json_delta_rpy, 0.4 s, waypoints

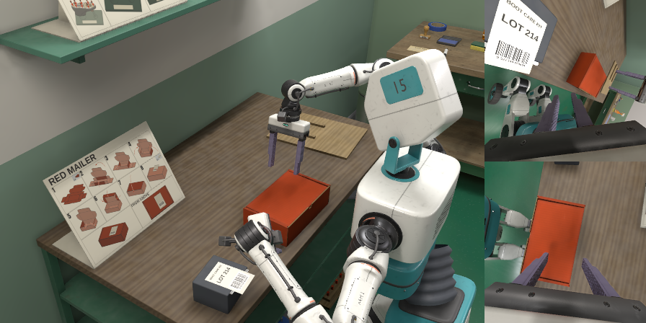R 458 -52 151, -4 21 -98, 100 2 -3, 85. L 293 282 144, 15 -71 -69, 56 -51 65, 30. Base. Camera -224 1209 1106, 47 -69 -55, -83 -56 0

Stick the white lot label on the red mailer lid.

{"right": {"position": {"x": 5.5, "y": -16.3, "z": 9.6}, "rotation": {"roll": -4.2, "pitch": -1.2, "yaw": 0.1}, "grip": 0.24}, "left": {"position": {"x": -20.3, "y": 91.1, "z": -15.6}, "rotation": {"roll": -7.7, "pitch": -18.0, "yaw": -4.3}}, "base": {"forward": -0.1, "left": 0.0, "turn_left": 0.0}}
